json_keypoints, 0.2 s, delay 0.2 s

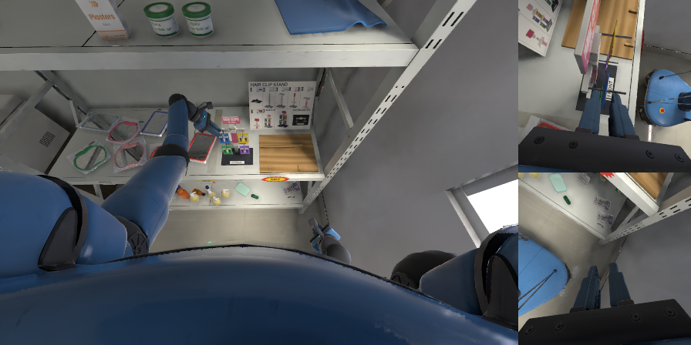R 262 -228 948, 52 -4 -85, 65 -62 43, 18. L 680 282 1027, 8 -57 -82, -99 -13 0, 18. Base. Camera 95 7 1709, 48 5 -88, 11 -99 0
{"right": {"points": [199.5, -223.6, 1050.0, 249.6, -216.2, 939.6, 274.3, -239.8, 955.6]}, "left": {"points": [671.3, 350.3, 1125.8, 661.6, 279.8, 1027.4, 699.1, 284.6, 1027.5]}, "base": [0.0, 0.0, 0.000]}

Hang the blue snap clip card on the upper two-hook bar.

{"right": {"points": [199.3, -223.5, 1050.1, 249.4, -216.1, 939.6, 274.1, -239.7, 955.7]}, "left": {"points": [629.3, 394.1, 1150.1, 604.5, 320.9, 1051.9, 673.6, 329.9, 1052.4]}, "base": [-0.1, 0.1, 0.000]}
